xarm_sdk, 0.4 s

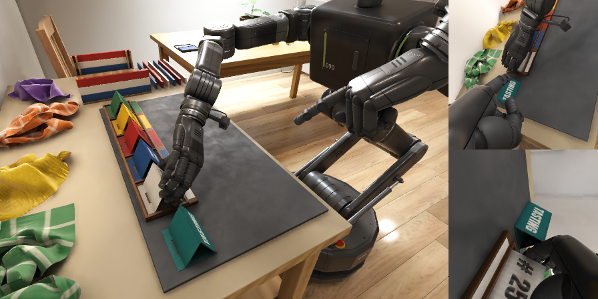R 715 103 785, 73 -3 -68, 2 100 -1, 90, tips 15 -6 125, 21 102 126, 4 98 126, -13 96 122, -28 96 106. L 463 330 949, -6 6 -100, -76 64 9, 0, tips 26 -83 87, 27 -144 97, 5 -40 64, -10 -38 58, -21 -38 54. Base. Camera 812 517 1162, -40 -71 -58, -88 48 2
right.set_servo_cartesian([714.9, 103.3, 785.5, -178.8, 47.1, 179.7])
right.set_gripper_position(800)
right.move_thumb(14.9, -5.5, 125.0)
right.move_index(20.6, 101.6, 125.6)
right.move_middle(3.8, 98.0, 125.8)
right.move_ring(-12.9, 96.1, 121.9)
right.move_little(-27.8, 96.2, 106.1)
left.set_servo_cartesian([463.5, 330.2, 948.6, 175.0, 0.1, -130.2])
left.set_gripper_position(0)
left.move_thumb(26.2, -83.5, 87.0)
left.move_index(26.9, -143.7, 96.8)
left.move_middle(5.4, -40.3, 64.2)
left.move_ring(-9.9, -37.9, 58.3)
left.move_little(-21.2, -37.9, 54.2)
base.move(0.0, 0.0, 0.0)

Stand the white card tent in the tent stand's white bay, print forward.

right.set_servo_cartesian([715.1, 103.1, 787.0, -178.8, 47.1, 179.7])
right.move_thumb(14.8, -6.5, 125.0)
right.move_index(20.6, 102.7, 125.6)
right.move_middle(3.8, 99.0, 125.8)
right.move_ring(-12.9, 97.1, 121.9)
right.move_little(-27.8, 97.2, 106.1)
left.set_servo_cartesian([463.5, 330.4, 948.5, 175.0, 0.1, -130.2])
left.move_thumb(26.5, -83.3, 87.0)
left.move_index(27.0, -143.6, 96.9)
left.move_ring(-10.2, -37.2, 59.1)
left.move_little(-20.9, -38.0, 54.1)
base.move(-0.1, 0.1, 0.0)
